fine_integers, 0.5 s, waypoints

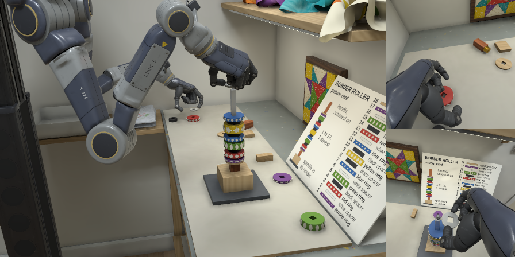R 492 -213 301, 11 45 -88, 97 -23 0, 19, tips 17 23 107, 17 69 108, 6 44 67, -10 41 59, -21 41 53. L 449 369 67, 11 -46 -88, -97 -24 1, 39, tips 15 -9 116, 15 -84 116, 6 -44 74, -10 -41 66, -22 -39 60. Base. Camera 290 -1111 544, 10 93 -35, 99 -13 -5
49202,-21331,30117,-21836,-17370,-5439,1885,1746,2260,10697,1697,6858,10810,626,4431,6679,-965,4139,5931,-2137,4082,5346,44950,36874,6721,21995,-17108,5428,3946,1520,-938,11560,1514,-8381,11640,648,-4386,7424,-1014,-4059,6611,-2153,-3886,5971,0,0,0

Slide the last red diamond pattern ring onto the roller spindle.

49223,-21330,30111,-21895,-17293,-5473,1555,1719,2389,10601,1821,6368,10632,628,4438,6716,-973,4126,5956,-2124,4112,5334,44484,40661,5644,22102,-17041,5501,3881,1503,-939,11584,1513,-8358,11599,649,-4387,7435,-1018,-4076,6568,-2092,-3901,5919,25,-7,3
